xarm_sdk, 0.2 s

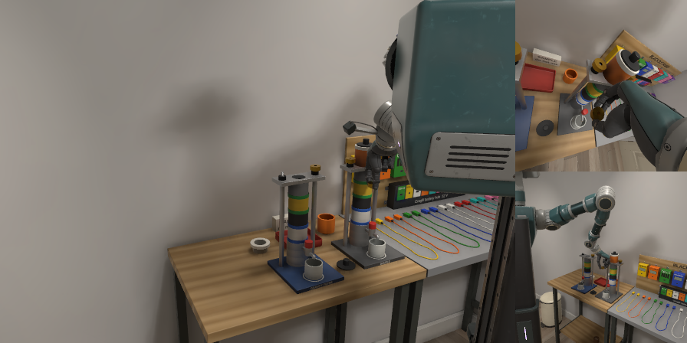R 95 -507 247, 0 0 -100, 11 -99 0, 20, tips 14 26 124, 25 62 126, 7 61 125, -10 42 56, -22 42 51. Base. Camera 169 578 595, 22 -93 -29, -97 -23 -1
arm.set_servo_cartesian([95.5, -506.7, 247.5, -179.9, 0.0, 6.6])
arm.set_gripper_position(175)
arm.move_thumb(14.3, 26.4, 124.2)
arm.move_index(25.1, 61.8, 125.5)
arm.move_middle(6.7, 60.6, 124.9)
arm.move_ring(-10.1, 42.1, 56.1)
arm.move_little(-22.0, 41.7, 50.6)
base.move(0.0, 0.0, 0.0)

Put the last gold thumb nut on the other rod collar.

arm.set_servo_cartesian([109.0, -502.1, 257.9, -179.8, -0.1, 15.2])
arm.set_gripper_position(45)
arm.move_thumb(18.0, 53.4, 115.1)
arm.move_index(21.1, 46.8, 120.3)
arm.move_middle(5.5, 49.2, 119.9)
arm.move_ring(-10.2, 42.3, 56.0)
arm.move_little(-21.6, 41.7, 51.0)
base.move(-0.1, 0.0, 0.0)
